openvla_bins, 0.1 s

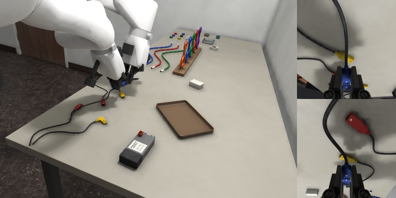R -117 -62 757, 14 64 76, -82 -36 45, 13. L -80 -85 806, -29 93 22, 82 36 -45, 13. Camera 417, 10 -86 -50

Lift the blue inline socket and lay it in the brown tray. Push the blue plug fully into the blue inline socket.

128 128 128 128 128 128 0 127 129 127 126 129 126 0
